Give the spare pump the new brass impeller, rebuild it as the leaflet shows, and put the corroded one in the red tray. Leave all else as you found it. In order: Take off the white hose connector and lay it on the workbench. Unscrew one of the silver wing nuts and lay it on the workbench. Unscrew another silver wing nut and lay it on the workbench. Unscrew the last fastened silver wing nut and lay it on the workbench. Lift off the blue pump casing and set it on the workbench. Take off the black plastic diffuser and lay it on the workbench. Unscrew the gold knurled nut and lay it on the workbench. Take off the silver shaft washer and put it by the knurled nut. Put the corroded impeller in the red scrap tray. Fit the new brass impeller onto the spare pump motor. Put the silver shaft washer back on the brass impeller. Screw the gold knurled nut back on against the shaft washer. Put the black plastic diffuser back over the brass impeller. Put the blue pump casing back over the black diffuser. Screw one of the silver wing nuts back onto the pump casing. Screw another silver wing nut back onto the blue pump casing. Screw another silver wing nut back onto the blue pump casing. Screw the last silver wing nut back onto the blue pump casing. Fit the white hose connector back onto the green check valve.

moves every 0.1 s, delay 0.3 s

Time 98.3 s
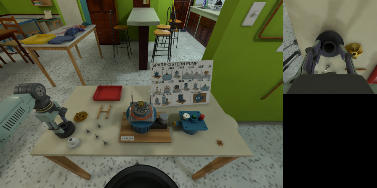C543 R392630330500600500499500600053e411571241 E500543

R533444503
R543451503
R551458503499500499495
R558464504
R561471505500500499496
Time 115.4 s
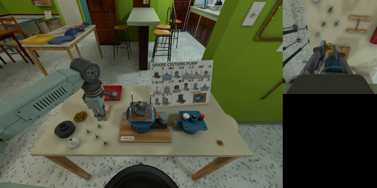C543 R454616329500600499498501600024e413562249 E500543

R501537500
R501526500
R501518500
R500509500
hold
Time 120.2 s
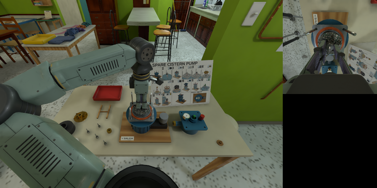C543 R500596338500600500499500600022e427547287 E500543

R497467499
R491464498
R473474495
R453487492
R440496490
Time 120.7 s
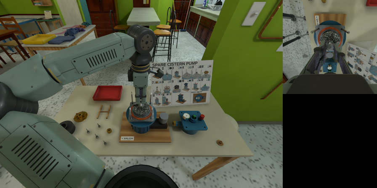C543 R498583338500600500499500600022e428542285 E500543

R438500489e481509453
R442501489e487501452
R450505490e491503461
R461523493e494503465
R473543495e493511473
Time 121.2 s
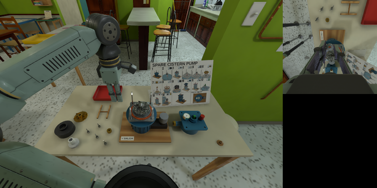C543 R469580332501600500499500600022e418547263 E500543

R483555496e491523484
R489562498e490530490
R493565499e492531494
R496564499
R498560499
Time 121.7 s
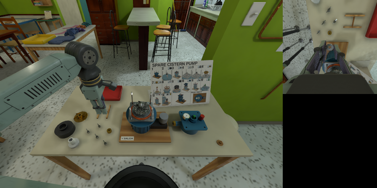C543 R455603329500600500499500600022e414557250 E500543

R499553500
R500542499
R500529500
R500520500
R500516500
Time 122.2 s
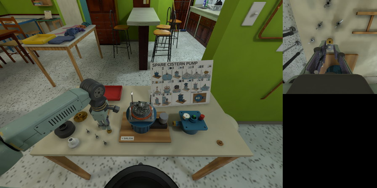C543 R454634329500600499499501600022e411571250 E500543

R500509500
hold
hold
R500500500
hold
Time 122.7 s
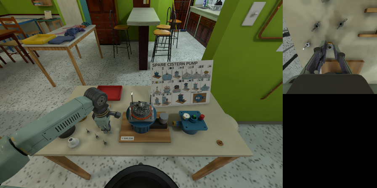C543 R454640329500600500499500600022e411574250 E500543

hold
hold
R500500500500500500509
hold
hold
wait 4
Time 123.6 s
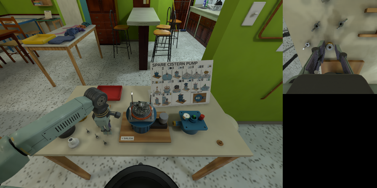C543 R454640329500600500499500600031e411574250 E500543

hold
hold
R501500501
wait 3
R500490499
R500478499
R500462499
R500449500500500500504
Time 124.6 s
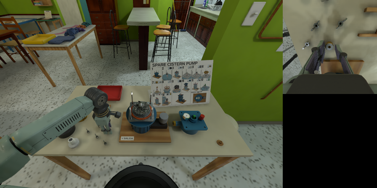C543 R454640329500600500499500600031e411573250 E500543

R501441501
R502438501
R504438501
R507438502
R511439503
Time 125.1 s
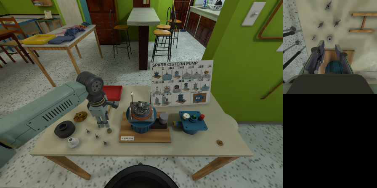C543 R455615329500600501499499600035e413560249 E500543

R515445503
R524460504
R533479506
R545492509e509493536
R556497511499500500504e511497546
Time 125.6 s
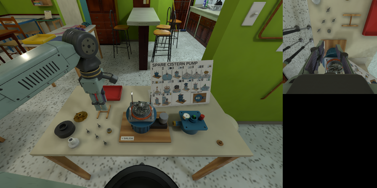C543 R460583330500600501499499600035e418544255 E500543

R562500512e518489547
R560503511e522485542
R549510509501500499497e516501540
R533520507e508515533
R517531504
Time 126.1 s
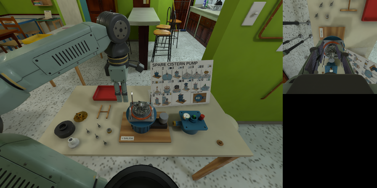C543 R488580336499600499499501600039e427538277 E500543

R506537501
R500532500
R499522500
R500512500
R500504500500500500477
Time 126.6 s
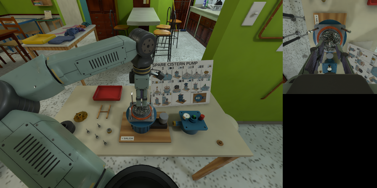C543 R501594338500600500499500600037e427546287 E500543

hold
hold
hold
hold
hold
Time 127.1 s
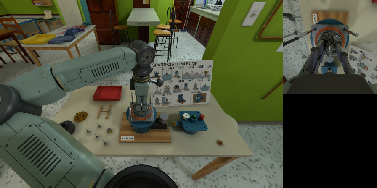C543 R500598338500600500499500600029e427547287 E500543

hold
hold
hold
hold
R500494500
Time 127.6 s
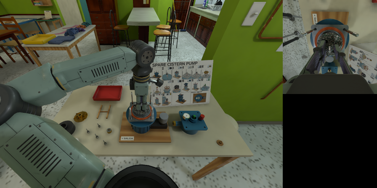C543 R500598338500600500499500600024e427547287 E500543

R500488500
R500485500
R500486500500500499500
R499491500500500493500
R497496500500500488500
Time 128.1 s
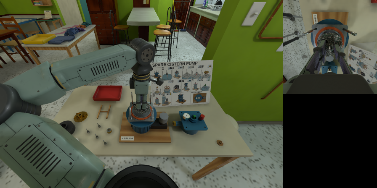C543 R500595338500600500499500600024e427546287 E500543

R497499500500500491500
R500500500500500498500
R502500500500500508500
R503499500500500515500
R503499500500500516500
